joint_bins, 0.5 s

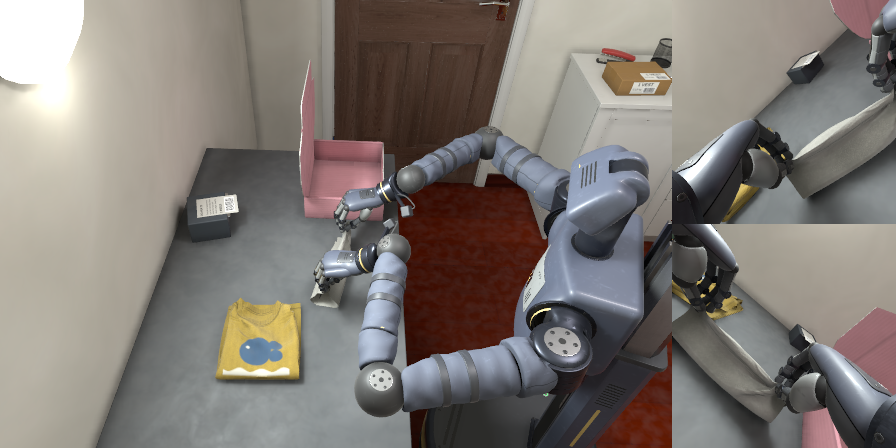R joints 83 44 -82 110 46 -52 50, 607 -81 880, 30 16 -94, 83 43 34, 0, tips 16 44 122, 22 56 125, 4 54 124, -12 51 122, -28 53 109. L joints 85 35 -82 115 39 -92 83, 573 107 881, 22 3 -97, -96 -14 -22, 0, tips 17 -43 123, 22 -57 125, 5 -54 124, -13 -51 122, -27 -54 110. Torso joints 533. Base. Camera 255 853 1879, 27 -66 -70, -92 -39 1

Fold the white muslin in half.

123 135 129 141 117 125 137 2 128 128 128 128 128 128 128 128 128 128 128 128 128 128 128 126 128 128 140 125 119 135 0 128 128 128 128 128 128 128 128 128 128 128 128 128 128 128 128 128 128 128
